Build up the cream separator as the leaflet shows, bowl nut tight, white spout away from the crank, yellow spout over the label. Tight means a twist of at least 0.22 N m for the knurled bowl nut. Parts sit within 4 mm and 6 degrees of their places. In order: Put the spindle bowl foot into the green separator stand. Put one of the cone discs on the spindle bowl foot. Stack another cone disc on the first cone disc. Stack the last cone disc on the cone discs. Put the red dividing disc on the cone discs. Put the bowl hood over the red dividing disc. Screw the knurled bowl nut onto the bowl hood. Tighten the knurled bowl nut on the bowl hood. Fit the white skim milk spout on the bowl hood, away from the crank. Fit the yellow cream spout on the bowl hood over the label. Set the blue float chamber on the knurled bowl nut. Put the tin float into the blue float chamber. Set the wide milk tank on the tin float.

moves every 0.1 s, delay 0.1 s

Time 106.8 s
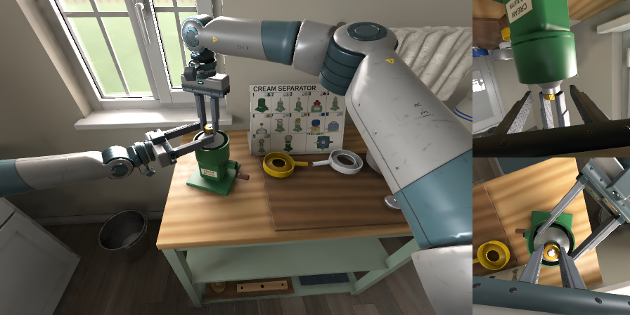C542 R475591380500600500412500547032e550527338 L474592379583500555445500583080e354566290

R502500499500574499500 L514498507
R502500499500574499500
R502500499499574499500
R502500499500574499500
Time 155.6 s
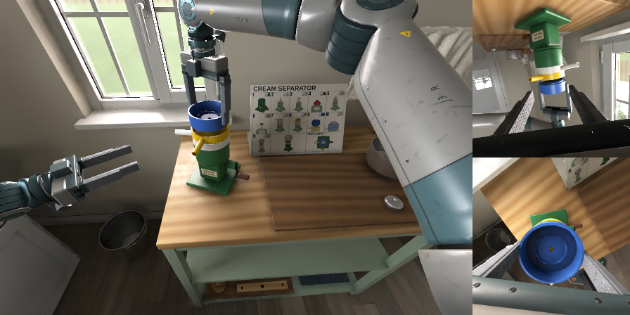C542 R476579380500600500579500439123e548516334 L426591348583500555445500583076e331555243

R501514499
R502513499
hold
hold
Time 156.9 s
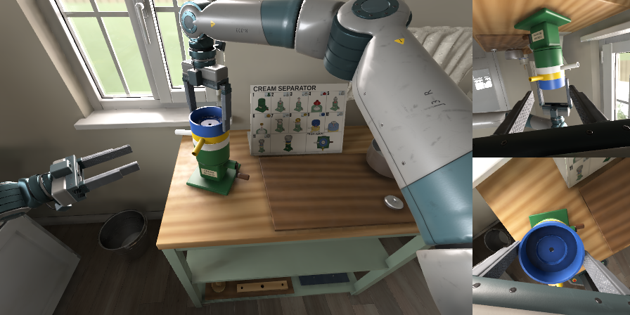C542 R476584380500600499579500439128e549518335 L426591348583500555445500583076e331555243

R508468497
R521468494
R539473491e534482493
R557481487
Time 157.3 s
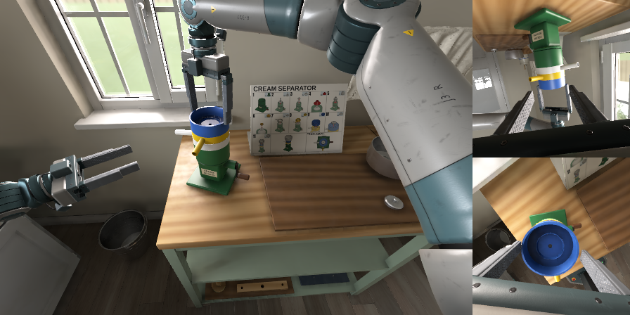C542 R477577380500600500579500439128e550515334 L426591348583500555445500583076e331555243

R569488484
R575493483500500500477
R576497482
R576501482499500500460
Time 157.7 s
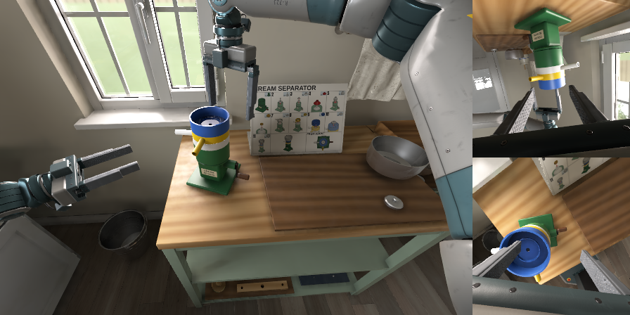C542 R495572376500600500579501439126e568510331 L426591348583500555445500583076e331555243

R576506481499500500478
R576511481499500500475
R575517482
R574522482499500500477e563516477
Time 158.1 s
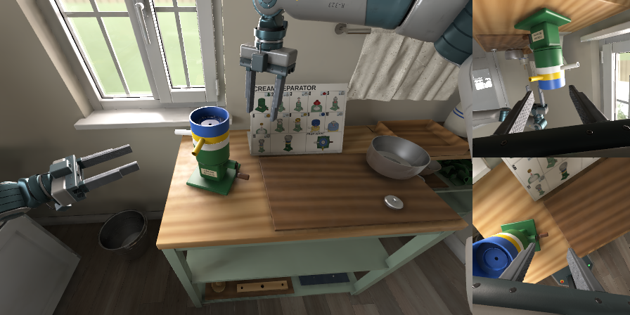C542 R518573370499600500579501439061e591511325 L426591348583500555445500583076e331555243

R572527483
R570531483
R569533483
R569535483500500499500
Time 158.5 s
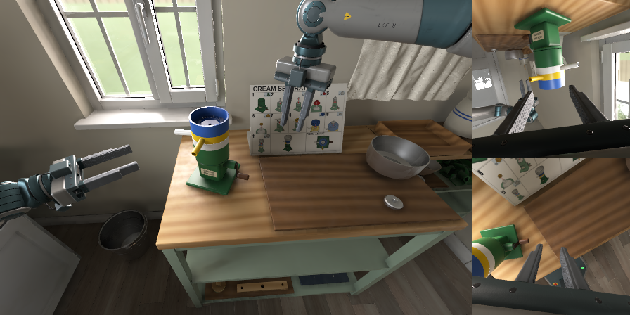C542 R540581365499600500579501439038e611516318 L425591348583500555445500583076e331555243

R568535483
R568535483
R568534483e546528464
R568535483e544528461
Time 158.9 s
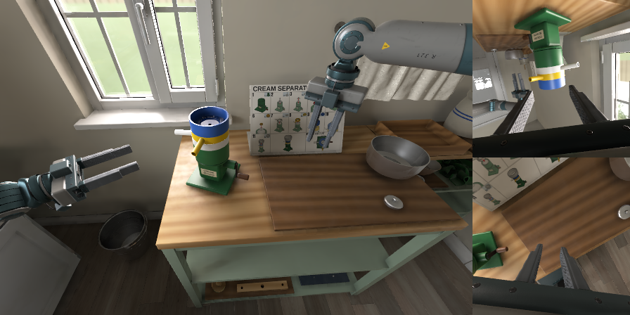C542 R560592361499600500579500439038e628526308 L425591348583500555445500583076e330555243

R568535483e541528460
R568535484e538529459
R568535484
R568535484
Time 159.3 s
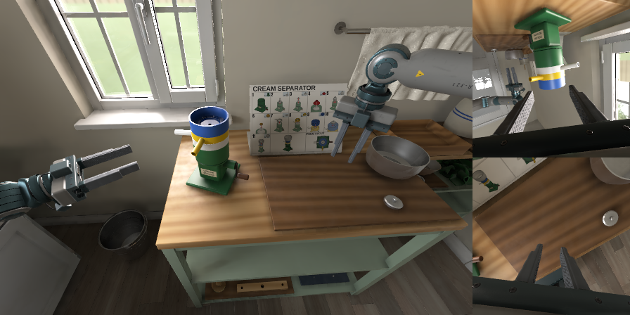C542 R581602356499600500579500439038e641534295 L425591348583500555445500583076e330555243

R567535483
R567534483
R567535483
R567534484
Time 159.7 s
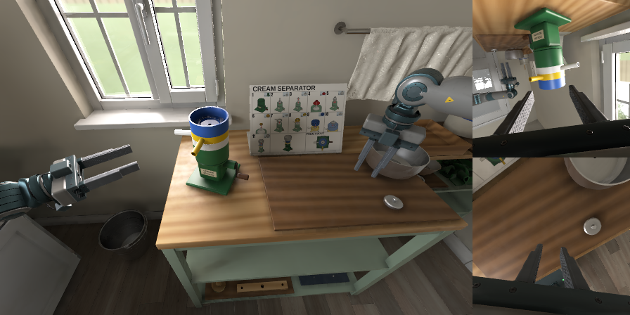C542 R601613351499600500579500439038e651544282 L425591348583500555445500583076e330555243

R565534484
R559532486
R550530487
R539526490
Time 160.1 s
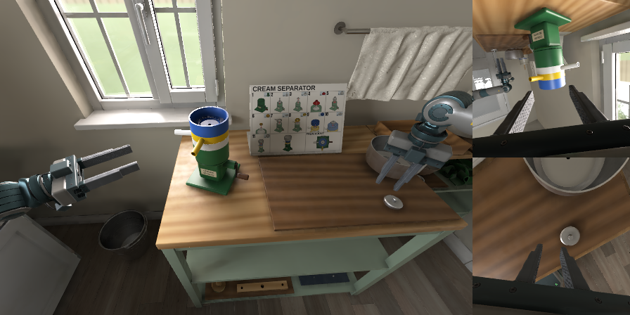C542 R621624347499600500579500439038e656551269 L425591348583500555445500583076e330555244

R528521492
R517515495
R509508497
hold
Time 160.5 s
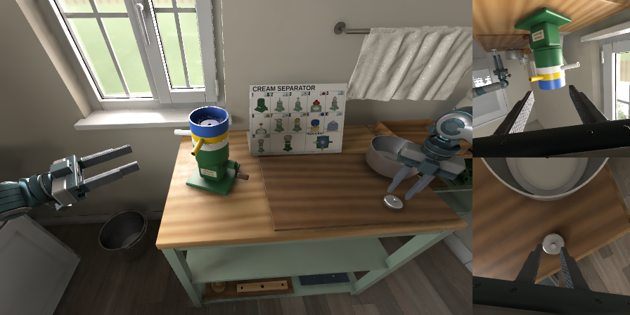C542 R631632344500600500579500439038e658554264 L425591348583500555445500583076e330555244

hold
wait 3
R499499499
R498499499
hold
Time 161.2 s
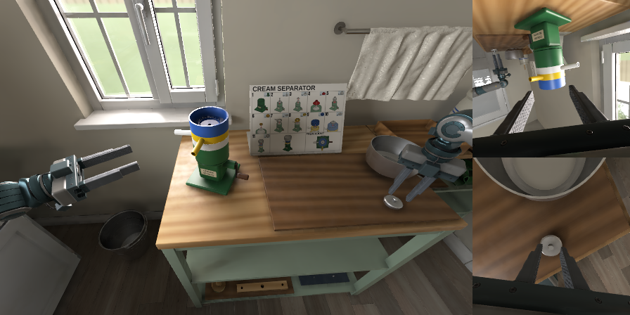C542 R632633344500600500579500439038e658555263 L425591348583500555445500583076e330555244

hold
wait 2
R500501499
R500505499
R500510499
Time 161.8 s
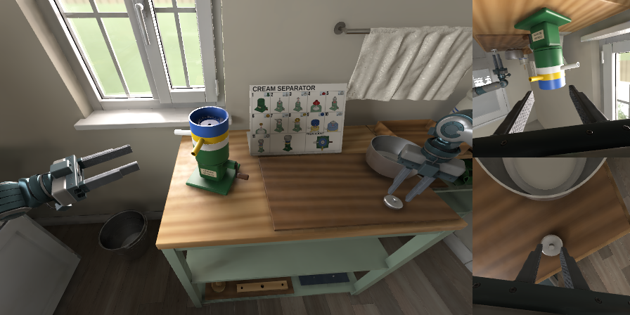C542 R632633344500600500579500439038e658555264 L425591348583500555445500583076e330555244

R500515499
R500516499
R500515499
R500510499
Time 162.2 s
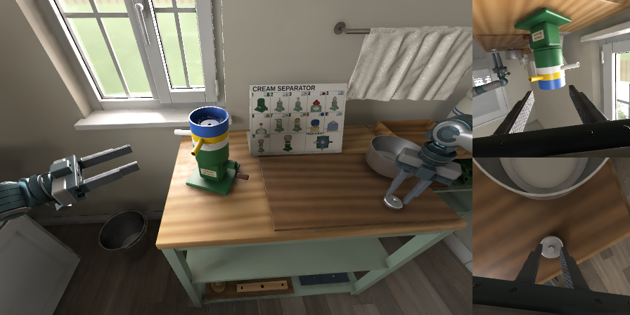C542 R632637344500600500579500439038e658555264 L425591348583500555445500583076e330555244

hold
hold
R500500499500500500462
hold
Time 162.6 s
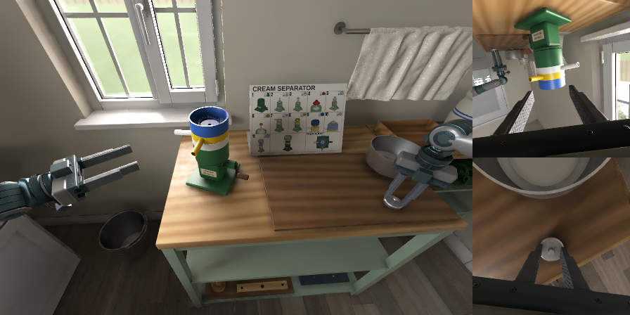C542 R632640344500600500579500439038e658555265 L425591348583500555445500583076e330555244

hold
hold
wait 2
R494490500
R488480502
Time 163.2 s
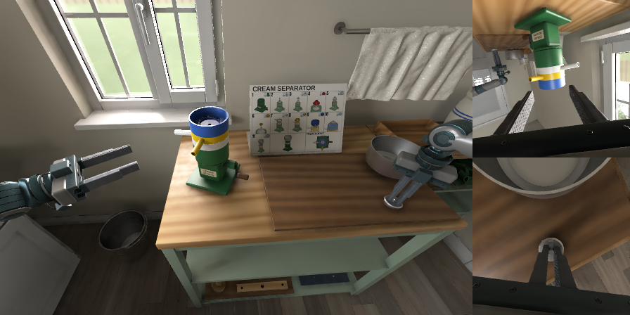C542 R632640344500600500579500439012e658555265 L425591348583500555445500583076e330555244

R473469505e495489512
R460462508e493485520
R448458511e489481530
R441457512e486478535
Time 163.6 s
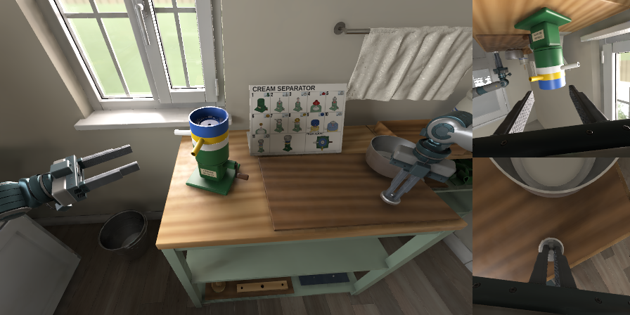C542 R626633345500600500579500439012e657553267 L425591348583500555445500583076e330555244

R437457513e483476539
R434457513e479475543
R433458513e476473544
R433459513e473472545
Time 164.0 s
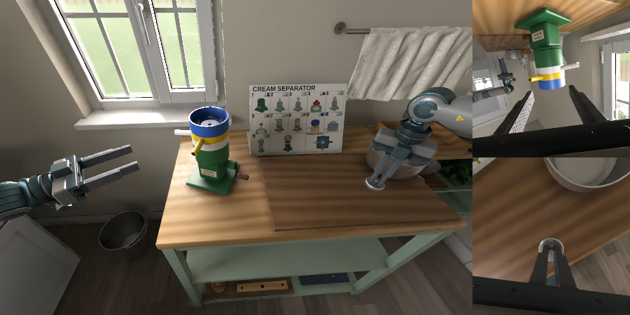C542 R608620350500600500579500439012e653547278 L425591348583500555445500583076e330555244

R433459514e470471545
R433459514e466468545
R434459514
R434459513
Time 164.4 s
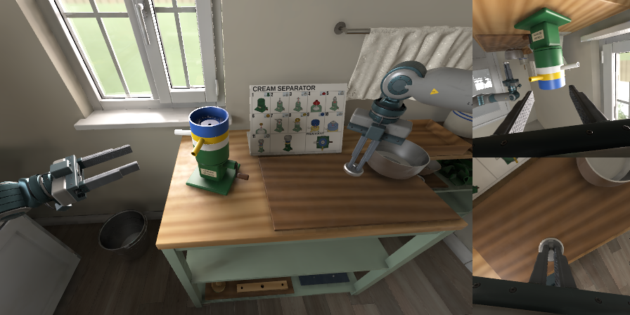C542 R587607354500600500579500439012e644538291 L425591348583500555445500583076e330555243

R434459513
R433459513
R433459514e451468538
R433459514e448468536
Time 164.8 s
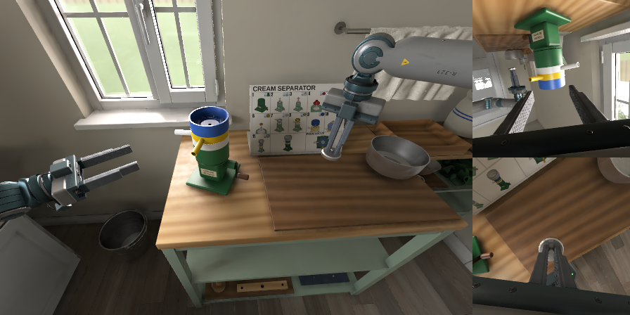C542 R567595359500600500579500439012e632528304 L425591348583500555445500583076e330555243

R434459514e446468533
R434460513e444470530
R434460513
R433462514
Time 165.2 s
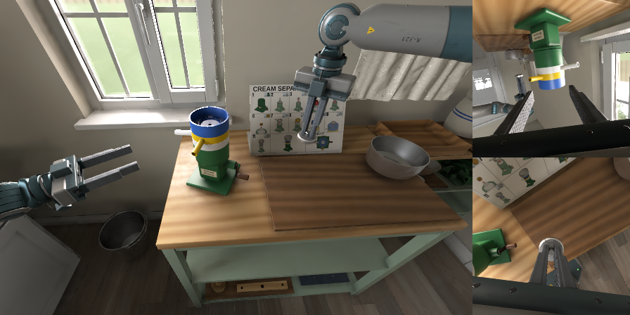C542 R547583364500600499579499439012e616518315 L425591348583500555445500583076e331555243

R431465514
R429470514
R427477515
R426484515
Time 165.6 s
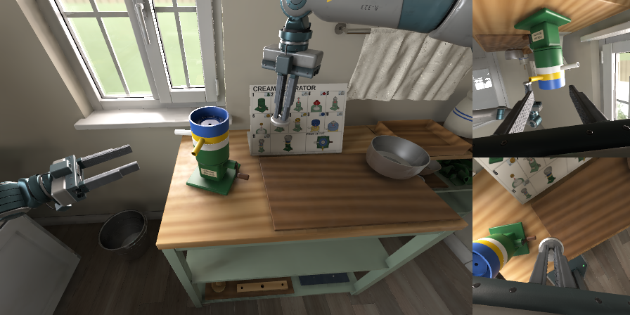C542 R526572369500600499579499439012e597511323 L425591348583500555445500583076e331555243

R425490516
R425495516
R426499515
R429501515
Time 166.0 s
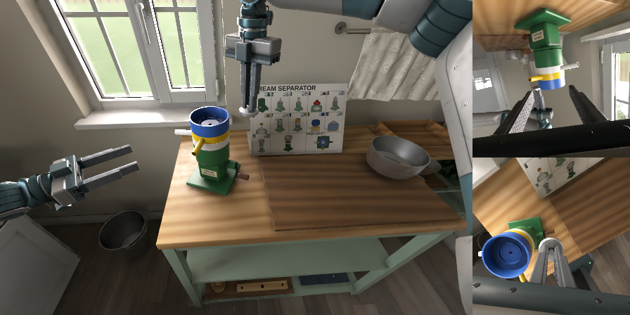C542 R503568374500600499579499439012e575508329 L426591348583500555445500583076e331555243

R437503513
R446504511
R460507508
R473507505
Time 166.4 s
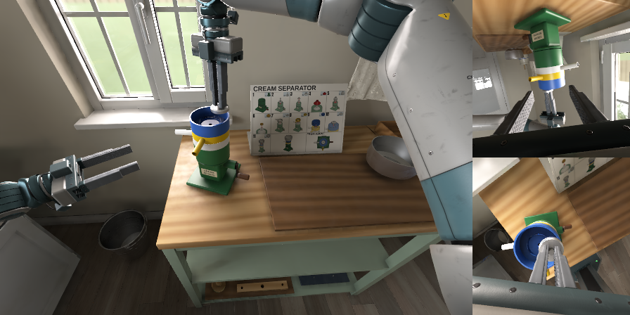C542 R483569379500600499579499439012e554510332 L426591348583500555445500583076e331555243

R486506502
hold
R499501500
hold
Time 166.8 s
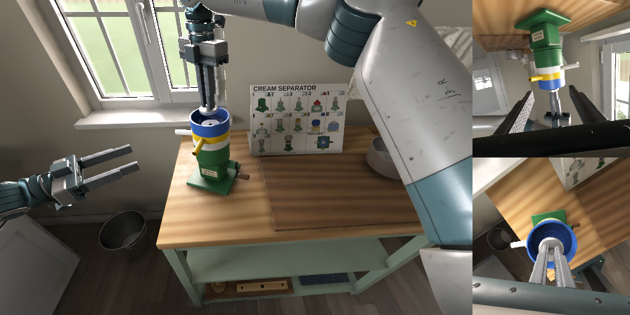C542 R476571380500600499579500439012e547512333 L426591348583500555445500583076e331555243

hold
hold
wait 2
R503499498
hold
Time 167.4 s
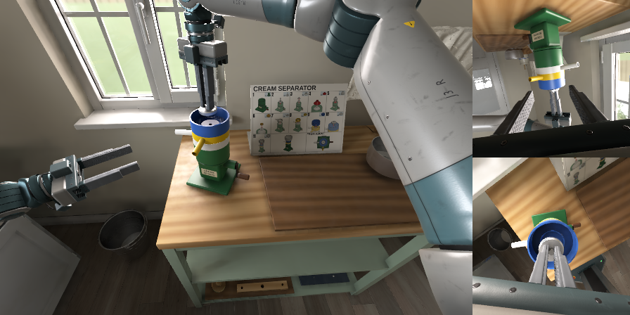C542 R476571380500600500579500439012e546512333 L426591348583500555445500583076e331555243

hold
R503499499
hold
R502499499
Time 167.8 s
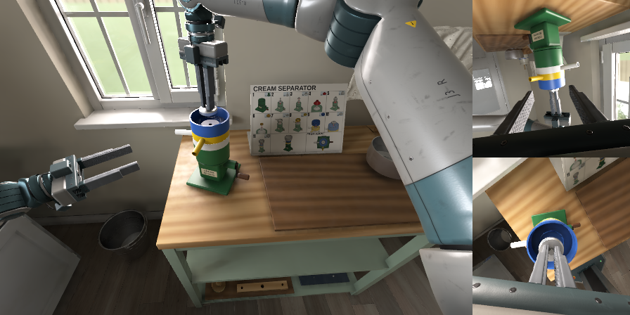C542 R476571380500600500579500439012e547512333 L426591348583500555445500583076e331555243

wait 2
R501501498
R501504498e497501500
R501512498
R501519498
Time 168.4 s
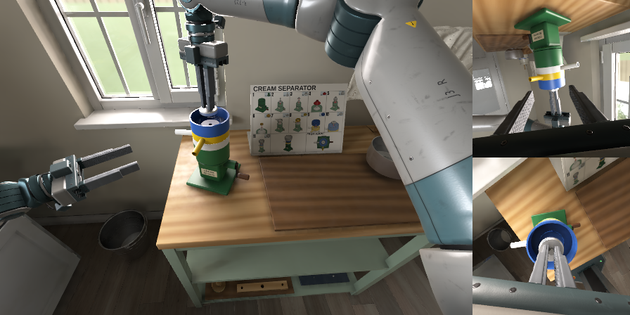C542 R476571380500600500579500439012e547512333 L426591348583500555445500583076e331555243

R501523498
R502524499
R502520499
R502516499
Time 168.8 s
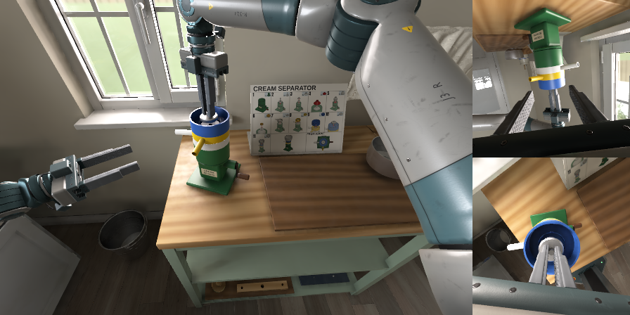C542 R476578380500600500579500439012e548514334 L426591348583500555445500583076e331555243

hold
hold
R501501499
hold
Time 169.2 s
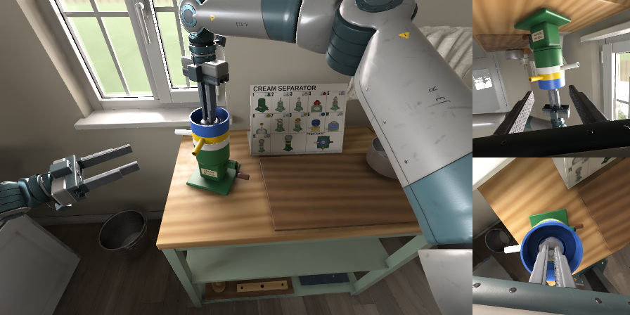C542 R476582380500600500579500439012e549516335 L426591348583500555445500583076e331555243

hold
R501501499500500500518
hold
hold
hold
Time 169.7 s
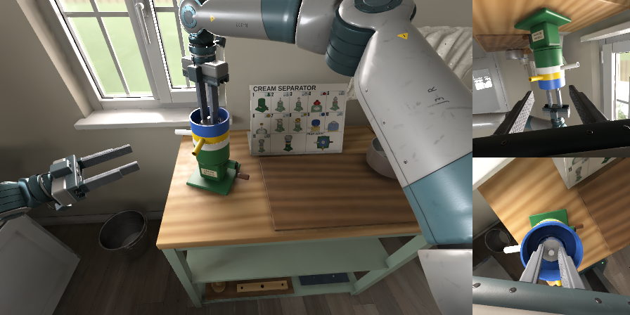C542 R476582380500600500579500439030e548516335 L426591348583500555445500583076e331555243

R501494499
R501486499
R507477498500498500500
R519472497500495500500
R536473497500490500500
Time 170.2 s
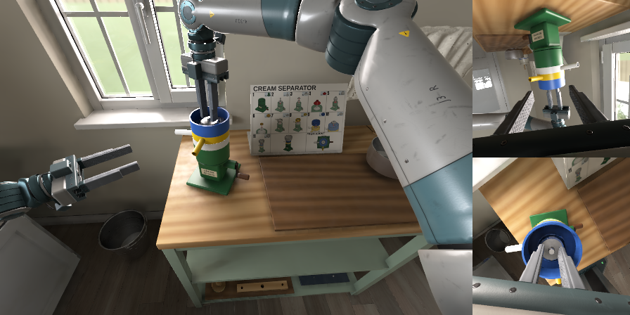C542 R476579380500600500579500439030e548515334 L426591348583500555445500583076e331555243

R554479496500486500500
R568486496500484499500
R575493495499483499500
R578497495499482499500
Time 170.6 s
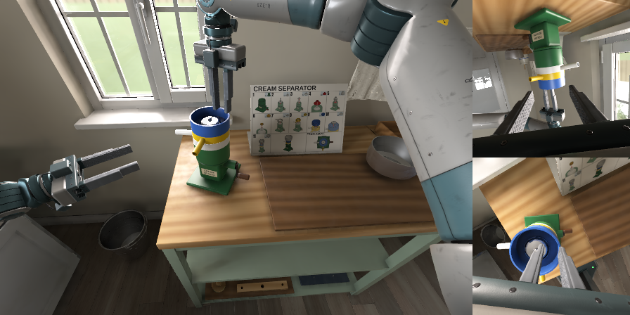C542 R489572379500600500586500449030e561512333 L426591348583500555445500583076e331555243

R578500495499482499500
R578503495499482499500
R578506495499482499500e562509486
R577511495499482499500
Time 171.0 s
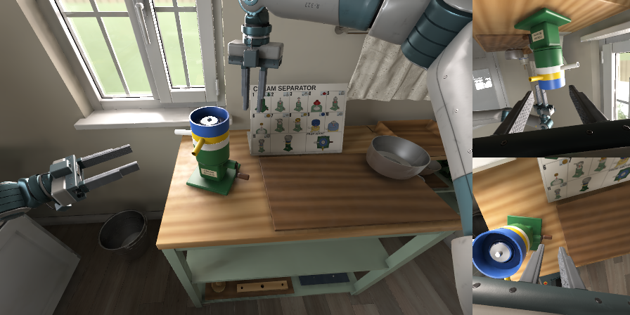C542 R512572378501600500594499466030e581513330 L426591348583500555445500583076e331555243

R577515495500482498500
R576519495500482498500
R575522495500481498500
R575524495500481499500
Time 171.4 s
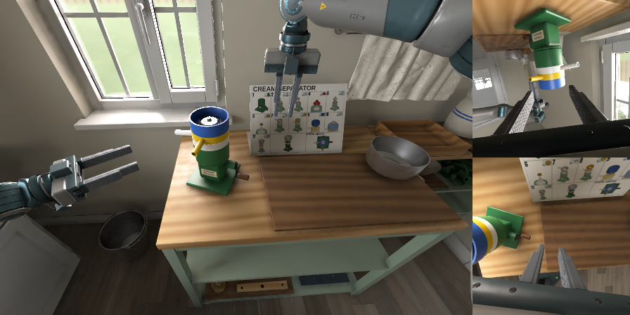C542 R535576377503600500599497485030e600517324 L425591348583500555445500583076e331555243

R574525495499482499500
R574526495499482499500e548522474
R574525495500482498500
R574525495500482498500
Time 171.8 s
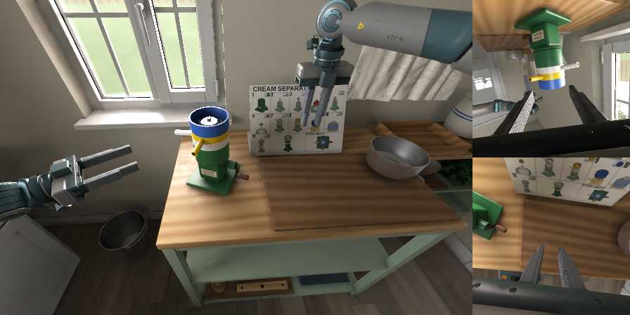C542 R557584376504600500600496505030e617524317 L425591348583500555445500583076e330555243

R574525495501482498500
R574525495500482499500
R573526495500482499500
R573525495500482499500
